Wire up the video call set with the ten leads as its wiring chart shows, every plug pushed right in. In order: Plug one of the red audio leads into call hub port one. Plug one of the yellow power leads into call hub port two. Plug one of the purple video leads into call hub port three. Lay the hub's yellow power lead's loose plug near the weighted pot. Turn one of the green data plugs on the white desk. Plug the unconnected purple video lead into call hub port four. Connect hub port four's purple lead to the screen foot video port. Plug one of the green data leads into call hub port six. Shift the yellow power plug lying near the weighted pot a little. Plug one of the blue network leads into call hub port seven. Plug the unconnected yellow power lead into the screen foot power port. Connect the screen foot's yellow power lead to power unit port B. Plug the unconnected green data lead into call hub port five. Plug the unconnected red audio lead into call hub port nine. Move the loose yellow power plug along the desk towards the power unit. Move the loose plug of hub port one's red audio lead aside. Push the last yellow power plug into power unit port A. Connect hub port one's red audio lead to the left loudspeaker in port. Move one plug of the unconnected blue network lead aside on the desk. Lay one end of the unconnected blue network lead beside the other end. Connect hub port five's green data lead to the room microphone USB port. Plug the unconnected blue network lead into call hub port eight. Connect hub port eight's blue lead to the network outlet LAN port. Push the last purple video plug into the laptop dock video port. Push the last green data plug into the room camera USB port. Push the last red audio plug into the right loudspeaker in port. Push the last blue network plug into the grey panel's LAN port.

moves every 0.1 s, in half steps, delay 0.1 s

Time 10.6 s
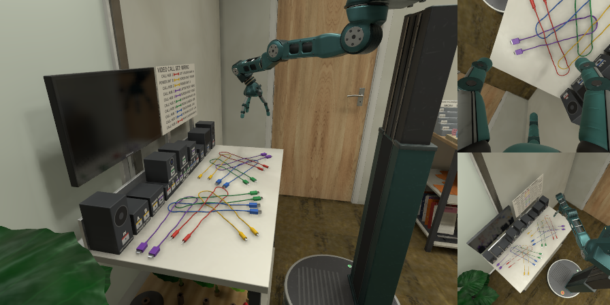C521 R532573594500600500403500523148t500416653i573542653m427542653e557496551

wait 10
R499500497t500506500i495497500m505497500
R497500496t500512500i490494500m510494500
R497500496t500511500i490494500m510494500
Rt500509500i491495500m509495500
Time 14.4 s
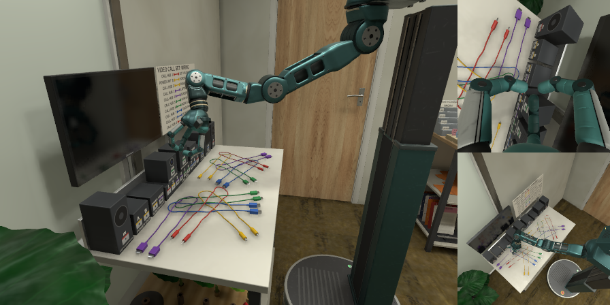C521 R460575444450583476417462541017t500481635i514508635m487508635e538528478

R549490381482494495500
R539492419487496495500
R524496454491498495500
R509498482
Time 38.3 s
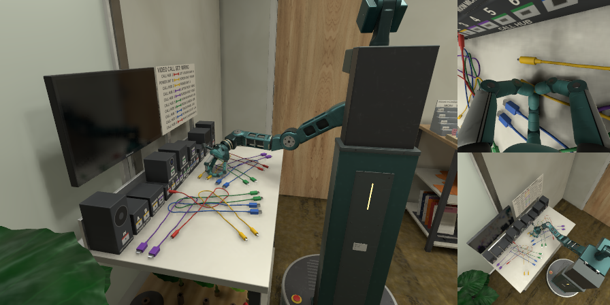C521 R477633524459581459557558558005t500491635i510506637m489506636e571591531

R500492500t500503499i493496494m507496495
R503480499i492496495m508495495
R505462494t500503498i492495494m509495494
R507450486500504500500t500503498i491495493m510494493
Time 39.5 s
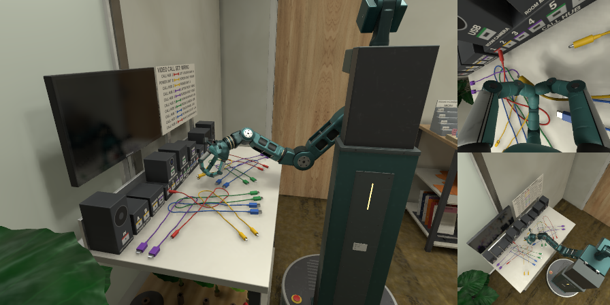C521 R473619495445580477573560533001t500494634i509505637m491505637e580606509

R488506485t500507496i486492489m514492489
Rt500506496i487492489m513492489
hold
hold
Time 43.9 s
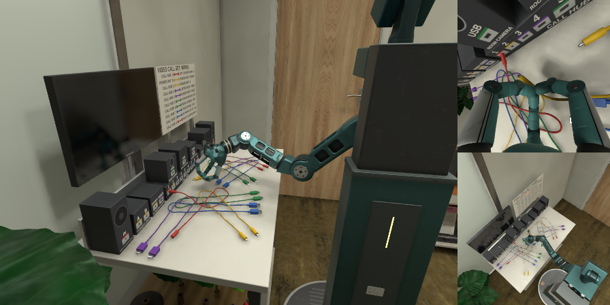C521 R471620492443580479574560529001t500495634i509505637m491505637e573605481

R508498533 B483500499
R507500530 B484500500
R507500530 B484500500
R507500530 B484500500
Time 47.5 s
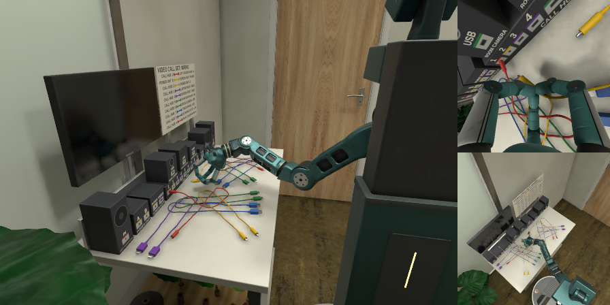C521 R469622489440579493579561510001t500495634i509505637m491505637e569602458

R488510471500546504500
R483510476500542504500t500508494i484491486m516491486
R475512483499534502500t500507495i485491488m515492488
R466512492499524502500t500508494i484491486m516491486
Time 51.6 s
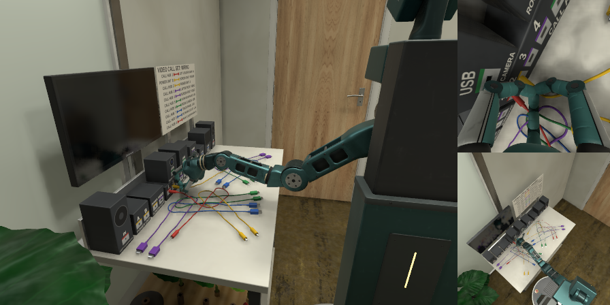C521 R449628486443580518577559477000t500495634i509505637m491505638e556597447

hold
R490496502t500511492m520488481
R497496501t500504496i487492488m513493488
Rt500493501i500500496m500500496
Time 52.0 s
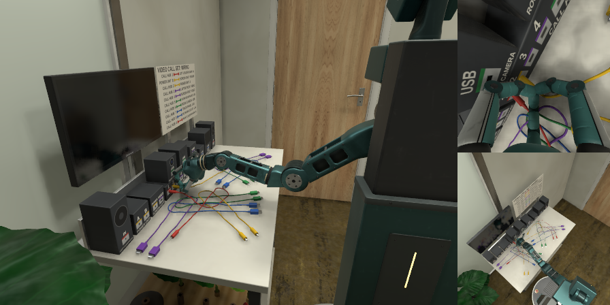C521 R449628486443580518577560477000t500495634i509505637m491505638e556597447

Rt500486502i507504499m493504499
Rt500486504i508505500m492505500
Rt500490503i508504501m492505501
R500498500i503502501m494503501
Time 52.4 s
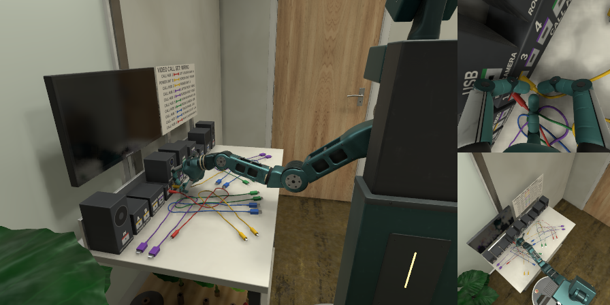C521 R449627486442580518576560477018t500483637i515509636m486508636e557597447

Rt500497500
Rt500497500m497502501
R503496499
R510488498i499500500
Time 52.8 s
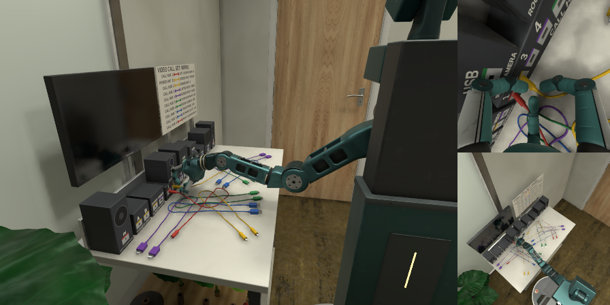C521 R449627486442580518576561477023t500481636i517510637m483510636e557598447

R526480498501500498500
R546474499505502496500t500501500m500500501
R568470508513502493500t500502500m502499500
R586472517518504491500t500502500m503498500
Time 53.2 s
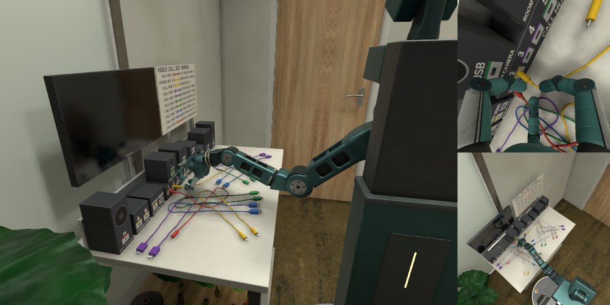C521 R456622486444580521577560478025t500479637i516510637m481511637e561602446

R596476524522506487500t500502500
R598478528523506482500t500501500
R599478530520508479500
R601480531519510476500
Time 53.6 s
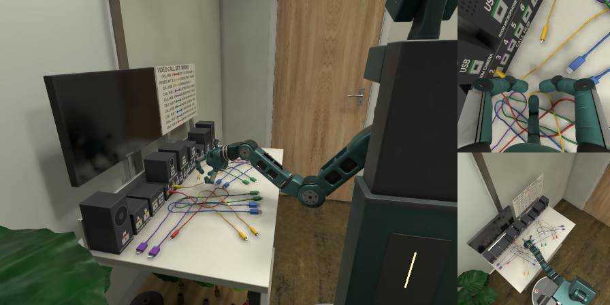C521 R478617491453581536582555484021t500481637i516509637m484509637e571610443

R600484533518512473500
R599486530516512472500
R596488531512514472500
R595490530508516471500
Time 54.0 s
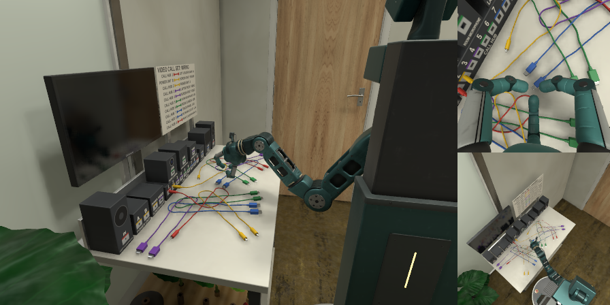C521 R500613498472582549590541483021t500481637i516509637m484509637e577614443

R595492530507516470500
R598494532503518468500
R598494532499520466500
R597496534496522464500
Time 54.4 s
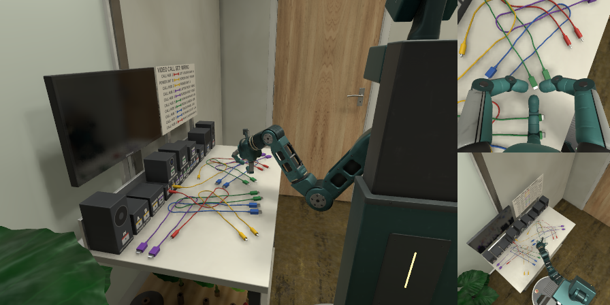C521 R522612505496584554594522473021t500481637i516509637m484509637e579615444

R597500534492522462500
R597500534488524462500
R591502533482524460500
R581504530480522460500
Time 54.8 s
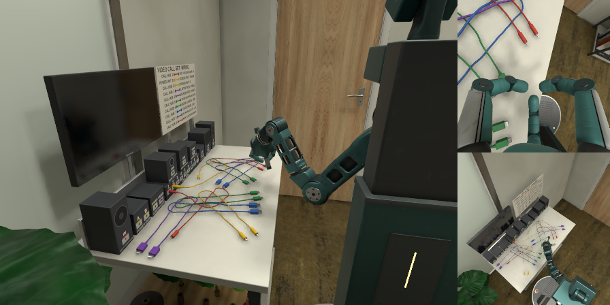C521 R544612511528584546590494456021t500481637i516509637m484509637e578612450

R561504522483518471500
R537504515489512481500
R517502506494506490500
hold
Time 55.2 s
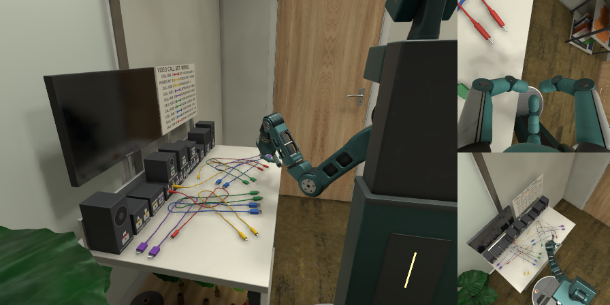C521 R556613515549581532581472449021t500481637i516509637m484509637e577608457

hold
R500500500
hold
B506500500
B516500500
B528500500
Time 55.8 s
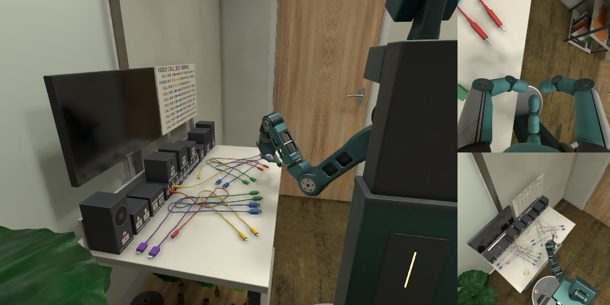C521 R556612516549581531581471448021t500481637i516509637m484509637e577608458

B538500500
B547500500
B555500500
B560500500
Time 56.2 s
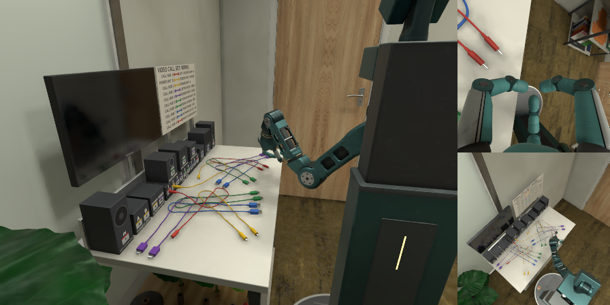C521 R560612531549581531581471448021t500481637i516509637m484509637e580608474

B563500500
B565500500
B565500499
B562500499
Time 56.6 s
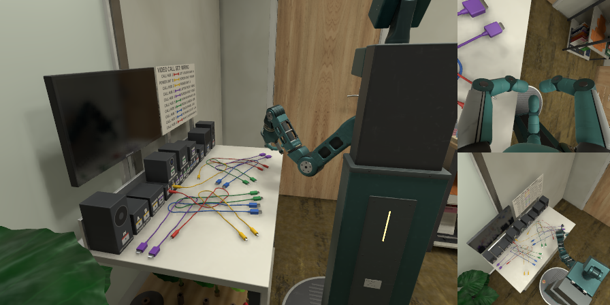C521 R566612558549581531581471448021t500481637i516509637m484509637e586608500

B556500500
B550500500
B541500500
B532500500
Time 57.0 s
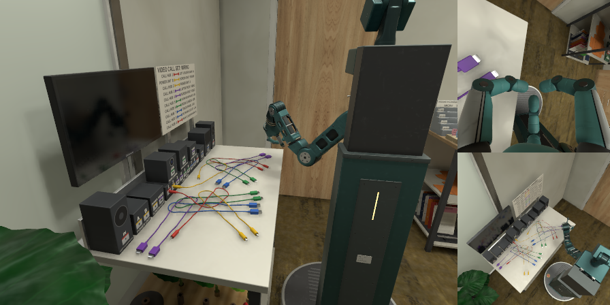C521 R572613583549581531581471448021t500481637i516509637m484509637e592608525

B521500500
B510500500
B501500503
B499500508
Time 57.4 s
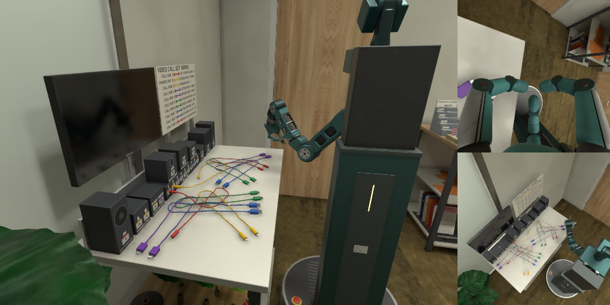C521 R574613593549582531581471448021t500481637i516509637m484509637e595608535

B499500515
B500500522
B500500529
R498500499 B500500535
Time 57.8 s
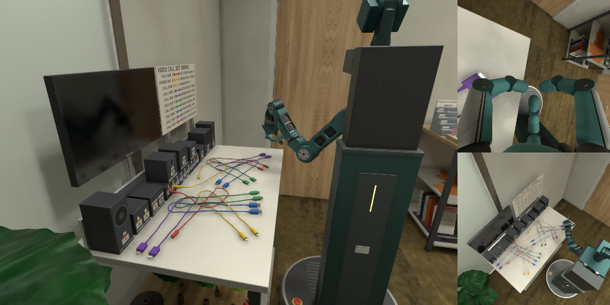C521 R570612590548581533583471452021t500481637i516509637m484509637e592608533

B500500541
B500500547
B500500552
B500500557
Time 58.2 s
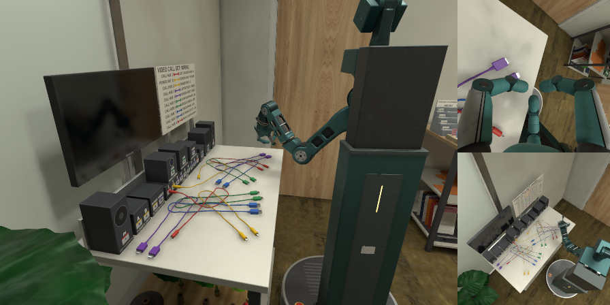C521 R556612582543581539588471462021t500481637i516509637m484509637e586608528

B500500562
B500500566
R499500497500498500500 B500500571
B500500574
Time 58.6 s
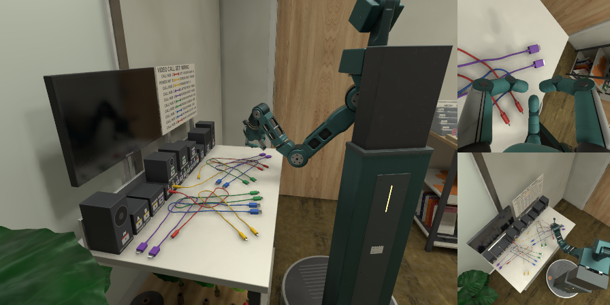C521 R539612566535581546593471479021t500481637i516509637m484509637e578608519

B500500576
B500500578
B500500582
B500500583
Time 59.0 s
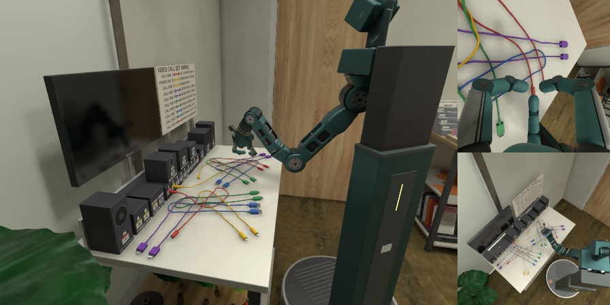C521 R521613543523581553596471502021t500481637i516509637m484509637e570608506

B500500584
B500500584
B500500583
B500500583
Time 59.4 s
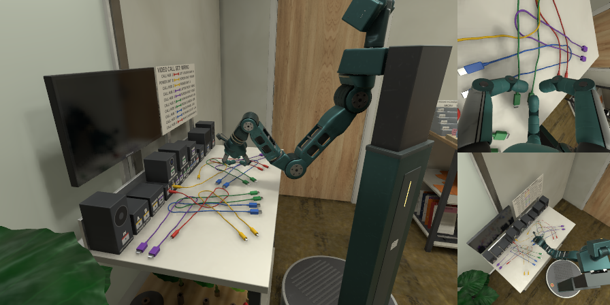C521 R509613513509581558592471526021t500481637i516509637m484509637e566608490

B500500582
B500500580
B500500577
B500500574
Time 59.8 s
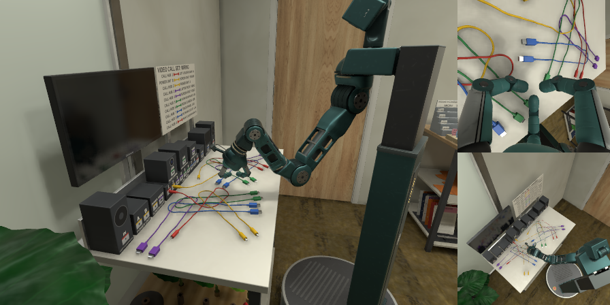C521 R504613483494581558583471548021t500481637i516509637m484509637e565608474

B500500571
B500500567
B500500562
R499500502 B500500557
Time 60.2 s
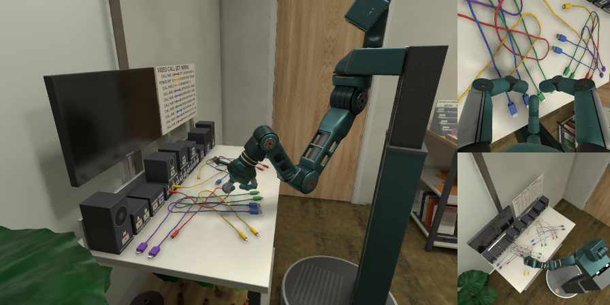C521 R507612455482581555570471565021t500481637i516509637m484509637e568608461

B500500552
B500500547
B500500542
B500500535
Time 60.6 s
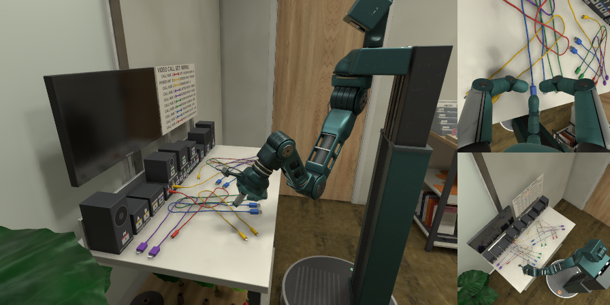C521 R512613436473581552558471576021t500481637i516509637m484509637e572608451

B500500528
R499500502 B500500522
B500500516
R499500502500502500500 B500500509
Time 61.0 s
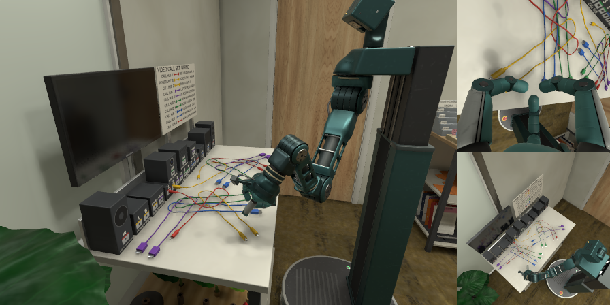C521 R517613426469581549551471581021t500481637i516509637m484509637e575608446

hold
hold
hold
R496498516496504503500
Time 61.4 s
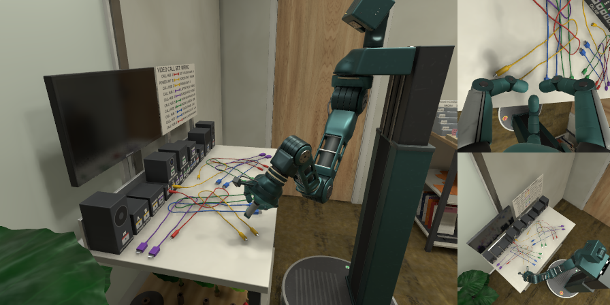C521 R518613424468581549551471581021t500481637i516509637m484509637e575608445

R493498537495508506500
R487498565491514509500
R482498592487520512500
R483498604488524514500
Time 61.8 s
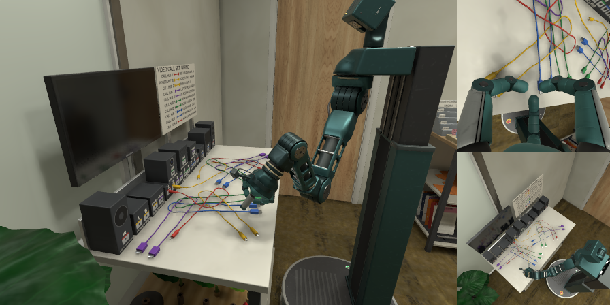C521 R515612434468582547559479578021t500481637i516509637m484509637e575610450

R487498605491526513500
R491500605494526512500
R493500606495526511500
R495502607495528509500
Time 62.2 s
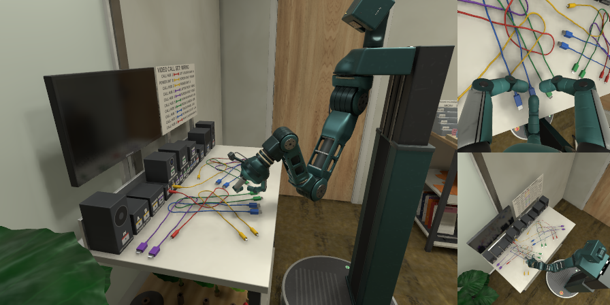C521 R513612458469583547574491566021t500481637i516509637m484509637e576616462

R496502606498530508500
R498504605499530506500
R500504601500530504500
R502504602500530504500
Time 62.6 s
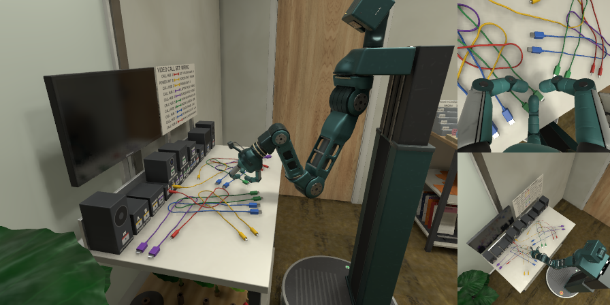C521 R513613482475583551587496548021t500481637i516509637m484509637e577618472

R505504604501530503500
R507506605502530501500
R510508604502530501500
R513508603501532498500
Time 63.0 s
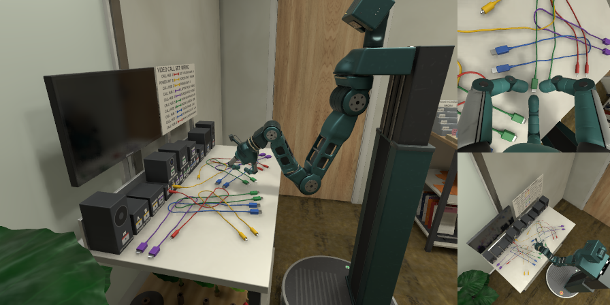C521 R514614505486582555596498527021t500481637i516509637m484509637e578619480

R514508604501532498500
R515508602501530498500
R518510601502530496500
R521510600501530494500
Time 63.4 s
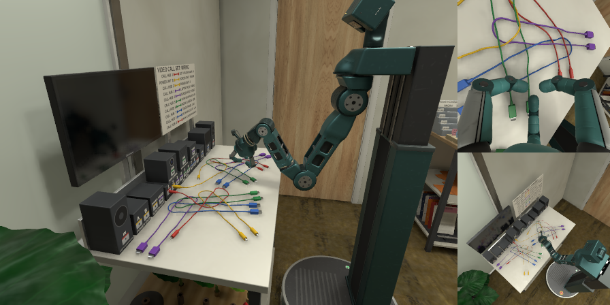C521 R518616527501583556600496504021t500481637i516509637m484509637e576619488

R522512597500528496500
R524512598500528496500
R528512600499528493500
R531514601498528490500
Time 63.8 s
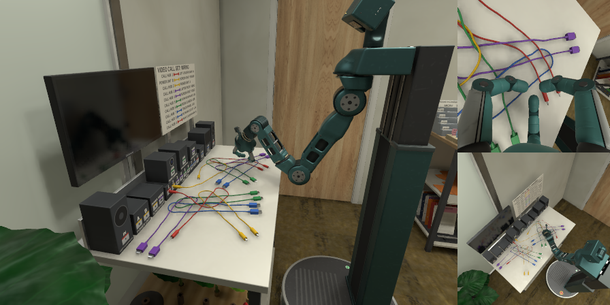C521 R524619549517583554598492481021t500481637i516509637m484509637e574617497

R532516600496526491500
R534516596494526490500
R535516594493524487500
R538516593491524487500
